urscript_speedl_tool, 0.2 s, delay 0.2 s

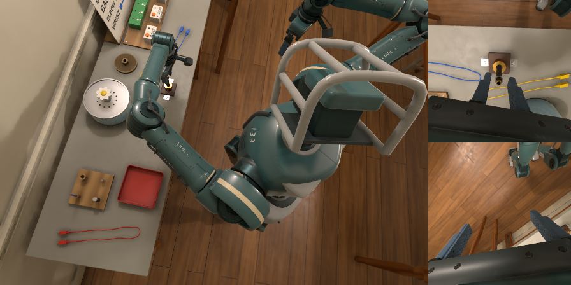R 357 727 594, 0 100 0, -65 0 -76, 110. L -80 921 541, 0 100 0, -37 0 -93, 32. Base. Camera 1026, 11 95 29, 99 -12 0

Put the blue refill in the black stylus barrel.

speedl(in_tool([0.000, 0.000, 0.000, 0.00, 0.00, 0.00]), a=5) # right
rq_move(0) # right
speedl(in_tool([-0.041, 0.201, -0.056, 0.01, -0.01, -0.07]), a=5) # left
rq_move(182) # left
set_base([0.000, 0.000, 0.00])
